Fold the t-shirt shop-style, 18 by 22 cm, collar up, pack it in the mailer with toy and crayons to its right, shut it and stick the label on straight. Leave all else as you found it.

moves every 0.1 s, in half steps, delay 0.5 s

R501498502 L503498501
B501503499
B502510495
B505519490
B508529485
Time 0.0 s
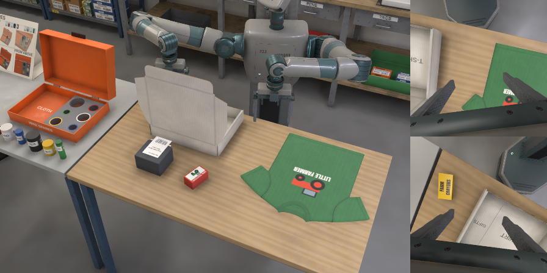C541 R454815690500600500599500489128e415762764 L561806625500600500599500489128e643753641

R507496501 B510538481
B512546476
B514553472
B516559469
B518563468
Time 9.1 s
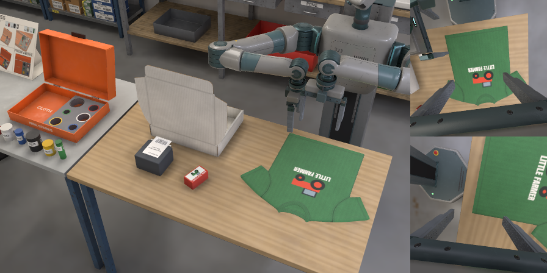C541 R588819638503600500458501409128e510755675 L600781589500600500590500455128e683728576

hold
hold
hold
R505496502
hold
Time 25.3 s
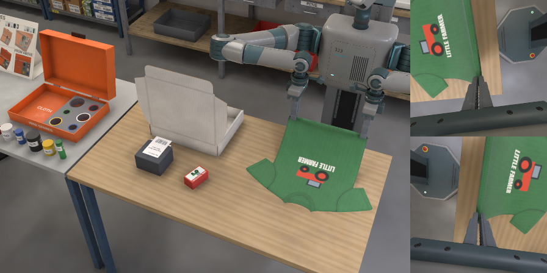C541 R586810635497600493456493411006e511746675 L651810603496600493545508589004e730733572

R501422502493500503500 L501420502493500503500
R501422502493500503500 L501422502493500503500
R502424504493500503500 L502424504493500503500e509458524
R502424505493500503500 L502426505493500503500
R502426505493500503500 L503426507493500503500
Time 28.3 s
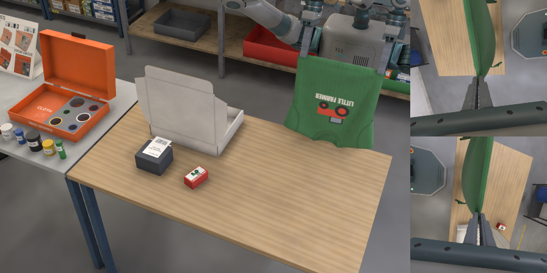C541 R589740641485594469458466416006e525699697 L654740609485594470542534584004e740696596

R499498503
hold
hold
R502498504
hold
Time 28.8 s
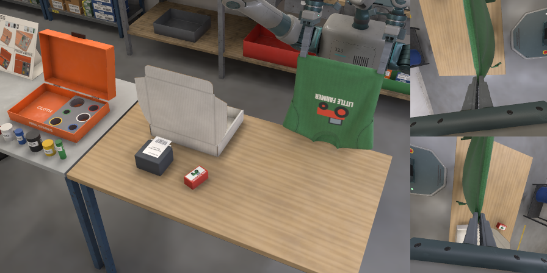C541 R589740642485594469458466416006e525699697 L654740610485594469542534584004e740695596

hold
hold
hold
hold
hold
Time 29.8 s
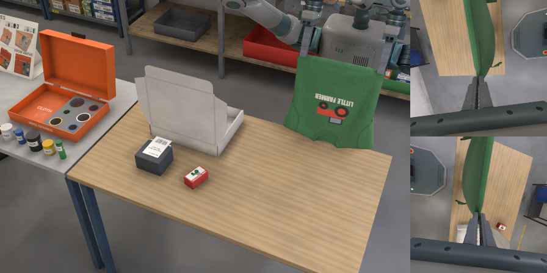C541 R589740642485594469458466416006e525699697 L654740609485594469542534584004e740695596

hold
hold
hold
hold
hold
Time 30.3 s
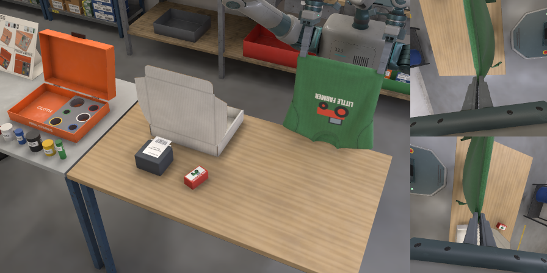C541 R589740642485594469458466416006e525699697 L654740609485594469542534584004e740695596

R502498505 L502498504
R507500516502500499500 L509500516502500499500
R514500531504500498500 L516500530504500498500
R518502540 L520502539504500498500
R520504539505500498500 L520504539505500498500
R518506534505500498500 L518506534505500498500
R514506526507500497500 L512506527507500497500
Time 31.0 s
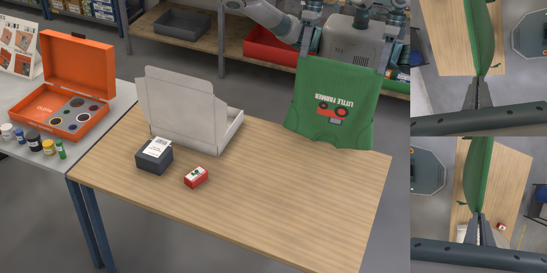C541 R589740642485594469458466416006e525699697 L654740610485594469542534584004e740695596

R509508520 L509508520
R506510513505500498500 L507510515505500498500
R503512507505500498500 L503512507505500498500
R500516500505500498500 L500516500e497506493
R496522491 L496520491504500498500e495510489
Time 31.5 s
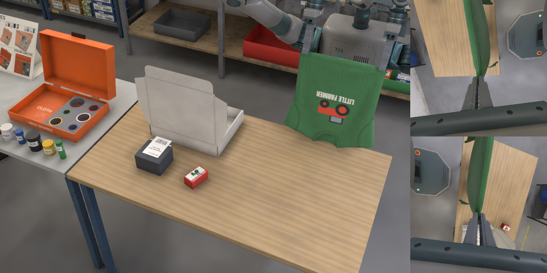C541 R592741649487595472458469415006e526697698 L658741616486595472542531585004e741695598

R493526484504500498500 L493526484504500498500e493514485
R488530479504500498500 L489530476504500498500e491520480
R487532475504500498500 L488532473504500498500e490522478
R484534470504500498500 L484534470
R482536466 L482536466502500499500
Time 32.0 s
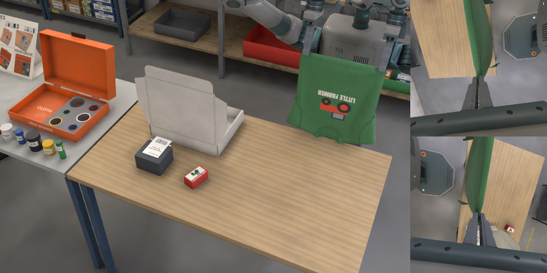C541 R593743650488596476457473414006e525698698 L659743618487596476543527586004e741695597

R479538459502500499500e487530477 L480538461502500499500
R477540454502500499500e487532477 L479540455502500499500
R474542448502500499500 L477542449502500499500
R473544446502500499500 L474544444502500499500
R472546444502500499500 L472546443502500499500
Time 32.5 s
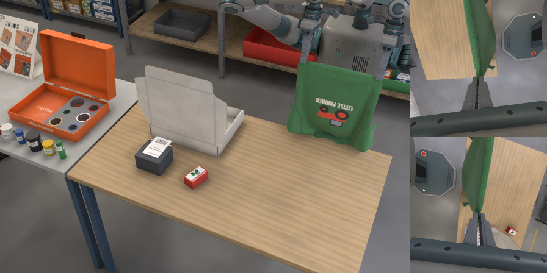C541 R590750645490597479457476413006e523702694 L656750612489597479543524587004e740699594

R472548443502500499500 L472548443
R472550443502500499500 L472550443502500499500e480536472
R472552443502500499500 L472552443502500499500
R472554443504500498500 L471554441504500498500
R471558441e491542471 L471556441
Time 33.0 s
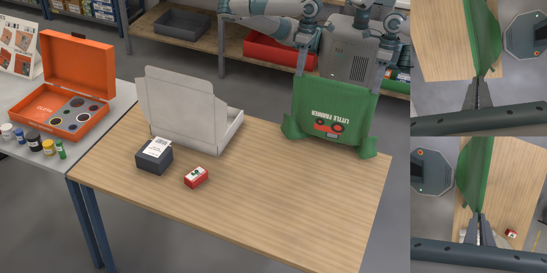C541 R585759635490598481457478412006e520709690 L651759602490598481543522587004e737705588

R470560439504500498500 L470560439504500498500
R469562437 L470562439
R469562437502500499500 L469562437502500499500
R471560441502500499500 L471560441502500499500
R478542457 L478542457
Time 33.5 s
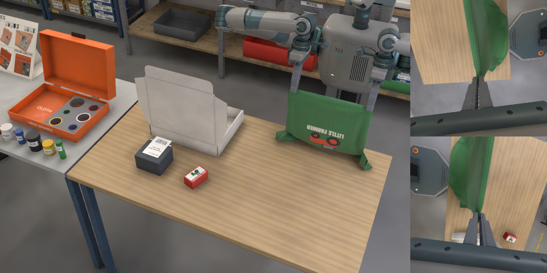C541 R579769623492598483457481412006e518718683 L645769590491598483544519588004e733713582

L489524476
R498506495
hold
hold
hold
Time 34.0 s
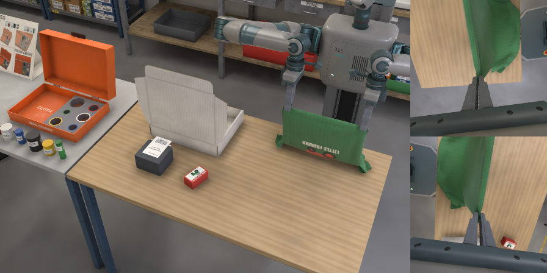C541 R574781611493599486456484411006e517727677 L639781579492599485544516588004e728722576

R500500500
hold
R500498500
R500498500
hold
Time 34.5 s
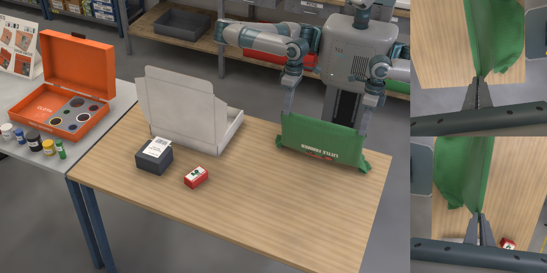C541 R572784608493599486456484411006e516729676 L638784575492599485544517588004e727724575

hold
hold
hold
R494492487 L495490489
R487486475 L488484475502500499500e483494501
R481482463502500499500 L481482463
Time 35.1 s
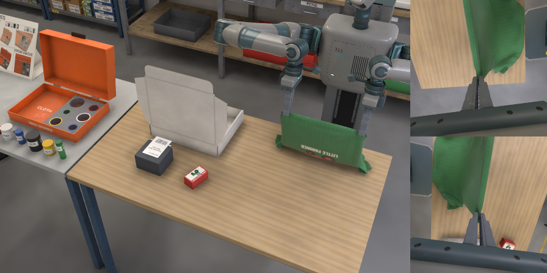C541 R572784608493599486456484411006e516729676 L638784575492599485544516588004e727724575

R479482459 L479484459
R478484457 L478486457
R478488457502500499500 L480488456500500500500
R477492455e514500478 L479490455502500499500
R477494454 L477494455
R477498454500502500500 L477498454501500497500
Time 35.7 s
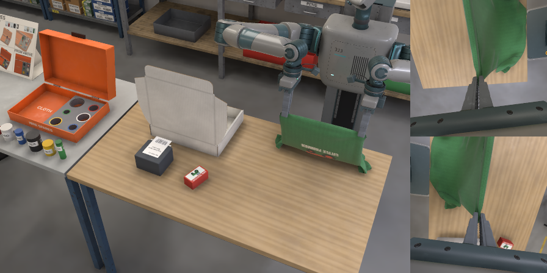C541 R570783604493599486456484411006e517729674 L636782572493599486544515588004e725723575

R477500454502500499500 L477502454
R477506454 L477506454502500499500
R476510452502500499500 L477510454
R476516452 L478516451502500499500
R478520451502500499500 L477520449
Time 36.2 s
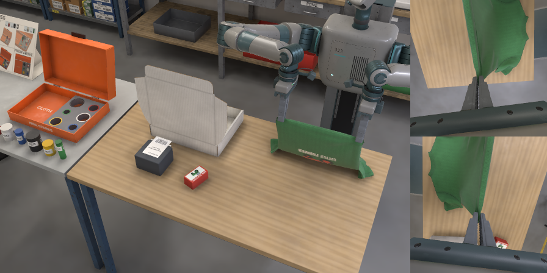C541 R565781594494599488456487411006e520729670 L631780562493599488544514589004e720724574

R475524450 L477524449502498499500
R477526454502500499500 L477524454
R482520466 L482518466
hold
hold
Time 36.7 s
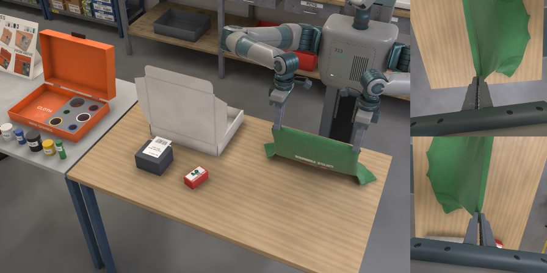C541 R560783584495599490456489411006e523731665 L626782552495599490544512589004e714726573

hold
hold
hold
hold
hold
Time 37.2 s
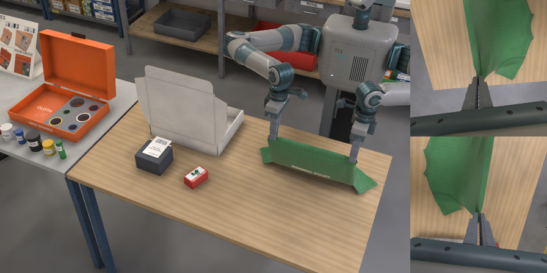C541 R556787576496600491456490411006e526734660 L622787544495599491544510589004e708730571

hold
R502496504
hold
hold
hold
R496518491 L495518489
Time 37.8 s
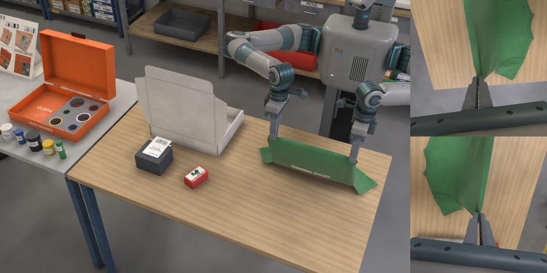C541 R556787576496599491456490411006e526734660 L622787544495599490544511589004e708730571

R490536478 L490536478e480518494
R486554469498500501500 L486554469
R482560464 L484558465
R482560466 L482560466498500501500
R482560466 L484558465
R484558465 L482560466
R484560465498500501500 L484560465
R482560466 L484560465496500502500
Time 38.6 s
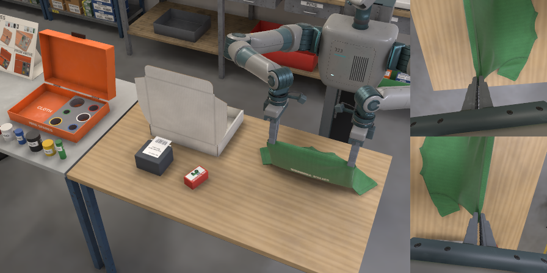C541 R555790574496599491456490411006e526737658 L621790542495599491544511589004e706732571

R482560466496500502500 L484560465
R483560468 L484562465
R482562466 L482562466
R482564466 L482564466
R482568464 L482566464
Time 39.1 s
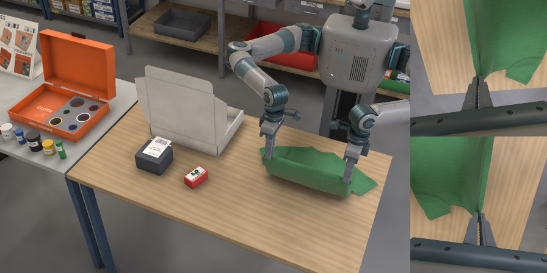C541 R551804566495599490456489411006e528744653 L617804534495599490544511589004e701739569

R483566464496500502500 L483566464496500502500
R484564465 L484564465
R484558470 L486558469
R485554472 L485554472
R487548475 L487550475
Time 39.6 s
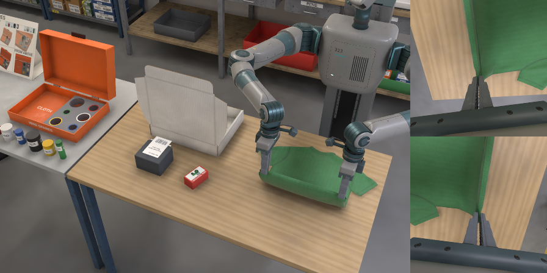C541 R548816560495599489456488411006e530752649 L614815527494599490544512589004e696747568

R489546476496500502500 L489546476496500500500
R491540480 L491542480
R490536483 L492536482
R491528484497500503500 L493528484496500502500
R493520484497500503506 L493520484496500502510
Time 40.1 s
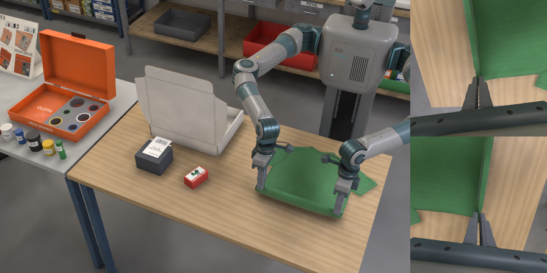C541 R544830552495599488456487411006e535760644 L610830519494599488544513589004e689756568

R493512484496500502500 L493510484496500502508
R493504484495500502511 L493502484496500502510
R493498485495500502500 L493498485495500502500
R493494485495500502512 L492494486495500502512
R493492485495500502500 L492492486493500503500
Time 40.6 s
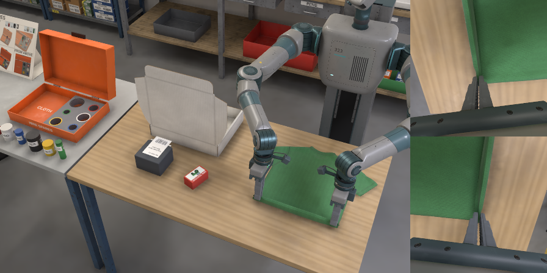C541 R542839547494599487456486411006e538765641 L608838515494599487544515589004e684762569

R493490485493500503507 L492492486493500503507
R491490484493500503500 L493492484
R491490484493500503506 L493490484495500502507
R491490484495500502500 L493490484495500502500
R493490484495500502507 L493490484493500503506
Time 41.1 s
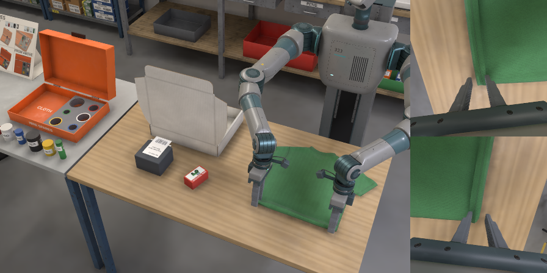C541 R540840543492598484456482412035e540766640 L606840511492598484544518588035e682763569

R492490482495500502500 L492488482493500503500
R492488482495500502500 L492488482
R495490489495500502500 L495490489496500502500
R498494495
hold
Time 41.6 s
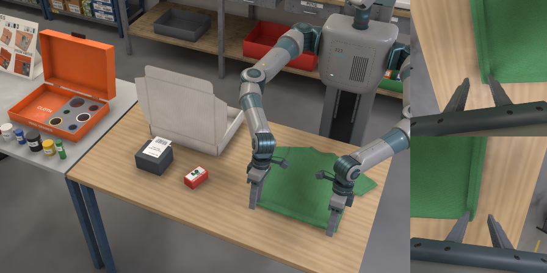C541 R538839540490598480457478413048e541766639 L604838507491598480543522587049e680763570

L501496502
hold
hold
hold
hold
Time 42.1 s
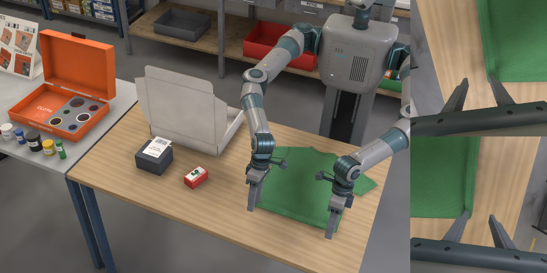C541 R537837536489597477457475413055e543766638 L602837504489597477543525587055e678763570

R502496505 L502498505
hold
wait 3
R500500500498500501494 L499500498499500503494
R498504496498500501489 L498502495497500503489
R497506493497500503500 L497504493
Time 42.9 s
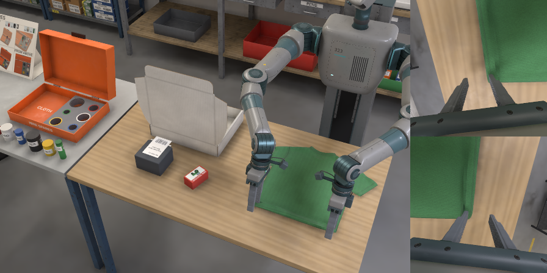C541 R537837536489597477457474413055e543766638 L602837504489597477543525587055e679763570

R496506491496500502494 L496504491496500502494
R495504489496500502500 L496504491496500502500
R493502490496500502497 L496504491495500502497
R495502489496500502500 L495502489
R493502490496500502496 L495502489496500502496
R494502487496500502500 L494500487496500502500
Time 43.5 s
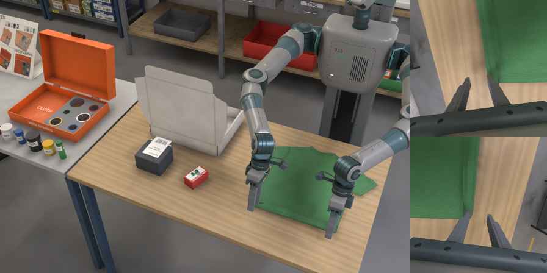C541 R536838536488596476457473414044e543766638 L602837503488596476543527586044e679763570

R492500486496500502497 L493500485496500502497
R493500485496500502500 L493500485
R494500487496500502496 L494500487496500502496
R496500491 L493500490
R497498493497500503505 L497498493496500502505
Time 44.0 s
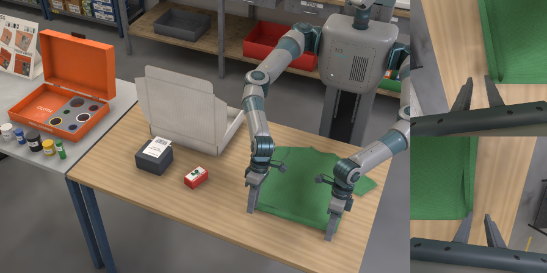C541 R535839533487596474457471414031e545767636 L601839501487596474542529586031e677764571

R498492496 L498492495
R499484498498500501506 L499484498498500501506
R500470500 L500470500
R501458502498500501505 L501458502498500501505
R501446502 L501448502
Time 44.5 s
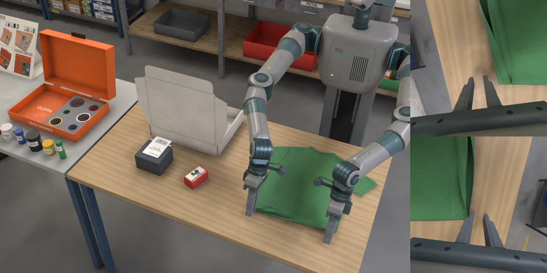C541 R533840530487595472458469415024e549768634 L599839497486595472542531585024e673766572

R500442504 L503444503
R502456504500500500500 L502456504
hold
R502490504 L502488504
hold
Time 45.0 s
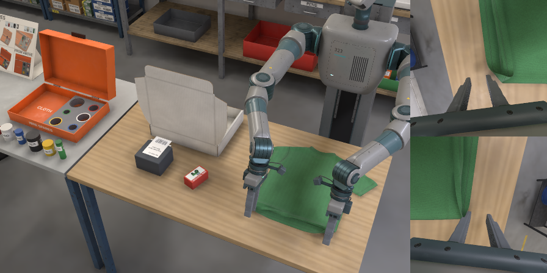C541 R533836528486595471458468415040e550767633 L598836496485595471542532585040e672764573

hold
hold
hold
hold
R502498505
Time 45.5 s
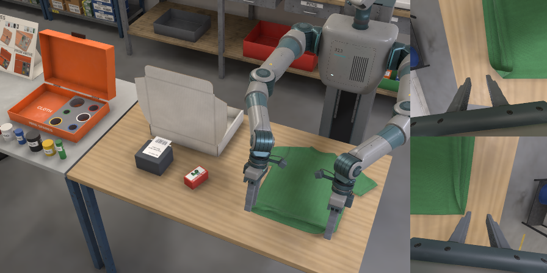C541 R533829528486595471458467415040e550763633 L598829496485594471542533585040e673761572

hold
hold
R501496506
hold
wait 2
R527498516502500499490 L508498527502500499490
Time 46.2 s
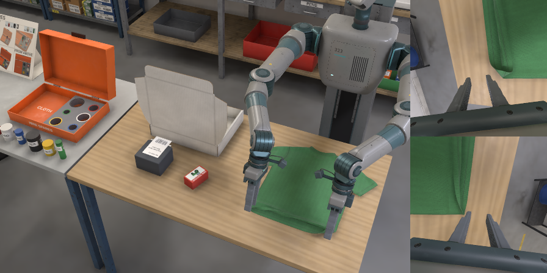C541 R532829528485595471458467415040e549763634 L598829496485594471542533585040e673760572

R550500528502500499480 L515500552504500498480
R567502540504500498500 L523502571
R569504545504500498490 L525504579504500498490
R563508546 L524508577504500498500e553486487
R555510548503500497500e479494516 L522510573505500498500e542484490
